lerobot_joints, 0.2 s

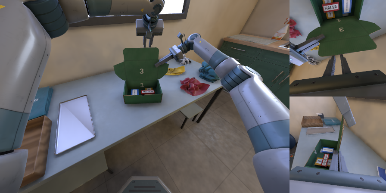R joints 87 25 -69 49 -51 83 -69, 778 -82 209, -6 84 -53, 100 7 -1, 2. L joints 121 6 -106 72 -95 74 -109, 799 -16 321, 64 5 -77, -7 100 1, 20. Torso joints 577. Base. Head 0 43. Camera 139 -1 507, 73 0 -68, 0 -100 0
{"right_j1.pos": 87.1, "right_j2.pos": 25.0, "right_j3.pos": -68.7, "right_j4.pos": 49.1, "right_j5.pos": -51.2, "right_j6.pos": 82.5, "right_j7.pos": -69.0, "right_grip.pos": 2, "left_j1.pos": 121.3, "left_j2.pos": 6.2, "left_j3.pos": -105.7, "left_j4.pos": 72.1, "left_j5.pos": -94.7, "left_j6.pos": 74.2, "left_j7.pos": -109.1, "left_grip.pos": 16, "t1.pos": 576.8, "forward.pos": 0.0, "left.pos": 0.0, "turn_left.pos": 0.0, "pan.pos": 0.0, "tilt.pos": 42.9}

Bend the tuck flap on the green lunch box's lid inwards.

{"right_j1.pos": 87.0, "right_j2.pos": 24.9, "right_j3.pos": -68.7, "right_j4.pos": 49.0, "right_j5.pos": -51.1, "right_j6.pos": 82.6, "right_j7.pos": -69.1, "right_grip.pos": 0, "left_j1.pos": 122.2, "left_j2.pos": 7.2, "left_j3.pos": -105.6, "left_j4.pos": 75.9, "left_j5.pos": -94.9, "left_j6.pos": 74.7, "left_j7.pos": -106.5, "left_grip.pos": 0, "t1.pos": 576.7, "forward.pos": -0.1, "left.pos": 0.0, "turn_left.pos": 0.0, "pan.pos": 0.0, "tilt.pos": 42.9}
